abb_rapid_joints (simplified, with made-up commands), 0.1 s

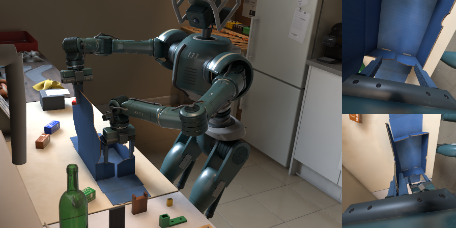R joints 90 24 -77 76 -83 91 -35, 532 -65 1016, -2 26 -97, -100 3 3, 2. L joints 76 34 -89 100 78 -85 -25, 447 118 847, 0 -1 -100, -100 2 0, 87. Torso joints 374. Base. Camera 989 1399 1602, -47 -80 -38, -87 48 6
T_ROB_R: MoveAbsJ [90.0,23.9,-77.4,75.8,-82.7,91.2,-35.5], v10, fine, tool0;
T_ROB_R: g_MoveTo 2.3;
T_ROB_L: MoveAbsJ [76.1,34.0,-89.3,99.8,77.7,-84.7,-24.7], v10, fine, tool0;
T_ROB_L: g_MoveTo 87.0;
Set_torso [373.6];
Set_base [0.0,0.0,0.0];

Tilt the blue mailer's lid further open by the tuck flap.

T_ROB_R: MoveAbsJ [90.0,22.6,-77.6,72.7,-83.0,91.2,-37.4], v150, fine, tool0;
T_ROB_R: g_MoveTo 0.0;
T_ROB_L: MoveAbsJ [74.9,33.6,-90.1,98.7,76.7,-83.5,-25.2], v80, fine, tool0;
T_ROB_L: g_MoveTo 87.7;
Set_torso [372.6];
Set_base [-0.1,-0.1,0.0];
